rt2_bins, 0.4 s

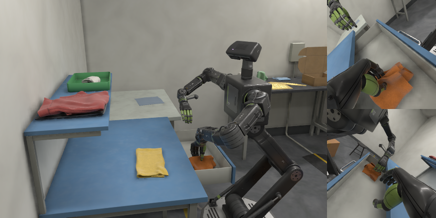R 299 -242 882, -1 35 -94, 1 94 35, 56, tips 15 11 124, 21 83 125, 4 83 125, -13 83 121, -28 86 109. L 296 61 764, 0 5 -100, 0 100 5, 15, tips 15 -34 123, 21 -63 125, 4 -64 125, -13 -63 122, -28 -64 110. Base. Camera 725 1529 1574, -13 -94 -31, -99 15 -1

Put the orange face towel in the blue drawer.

0 128 128 128 128 128 128 105 128 128 128 128 128 128 128 128 128 128 128 128 128 128 128 128 128 130 128 128 128 194 128 129 128 128 128 128 128 128 128 128 128 128 128 128 128 128 128 128
